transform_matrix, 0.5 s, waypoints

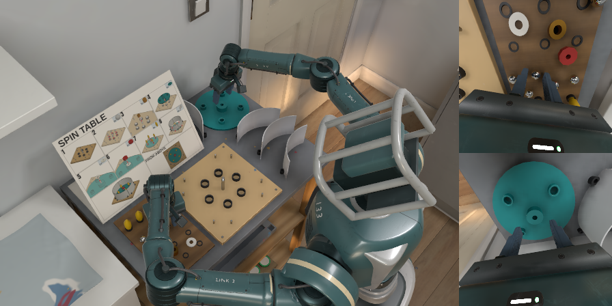R 648 -337 76, 17 -3 -98, 17 99 0, 56. L 515 162 31, 0 0 -100, 50 86 0, 31. Base. Camera 12 646 1282, 31 -52 -80, -84 -54 2
right matrix: -0.970 0.172 0.171 0.648 0.169 0.985 -0.029 -0.337 -0.173 0.000 -0.985 0.076; gripper: 0.056
left matrix: -0.864 0.504 -0.003 0.515 0.504 0.864 0.001 0.162 0.003 -0.001 -1.000 0.031; gripper: 0.031
base: 0.000 0.000 0.000

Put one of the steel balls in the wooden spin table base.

right matrix: -0.970 0.172 0.170 0.648 0.169 0.985 -0.029 -0.337 -0.173 0.000 -0.985 0.077
left matrix: -0.867 0.499 -0.004 0.515 0.498 0.867 0.002 0.162 0.004 0.000 -1.000 0.026; gripper: 0.000
